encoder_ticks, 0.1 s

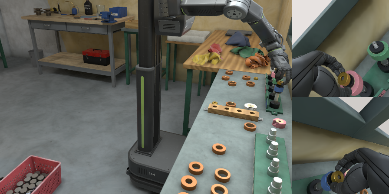R joints 98 16 -131 79 69 -70 122, 611 -153 143, 0 0 -100, 67 -74 0, 24, tips 12 22 105, 21 58 105, 5 59 106, -9 36 47, -18 35 43. L joints 90 22 -115 85 51 -47 75, 609 47 142, 0 -1 -100, -98 20 -1, 31, tips 13 -17 104, 20 -61 105, 6 -61 105, -8 -34 55, -18 -33 50. Torso joints 778. Base. Camera 442 -1351 563, -35 83 -43, 92 39 0
3165,2226,561,2951,2830,1257,3439,24,12,22,105,21,58,105,5,59,106,-9,36,47,-18,35,43,3067,2297,737,3014,2633,1517,2902,31,13,-17,104,20,-61,105,6,-61,105,-8,-34,55,-18,-33,50,778,0,0,2048

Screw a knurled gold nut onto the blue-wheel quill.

3160,2364,593,3071,2639,1457,3165,29,12,19,104,21,59,105,5,61,106,-9,36,47,-18,34,43,3064,2295,736,3010,2631,1519,2903,31,13,-17,104,20,-61,105,6,-61,105,-8,-34,55,-18,-33,50,780,0,0,2048
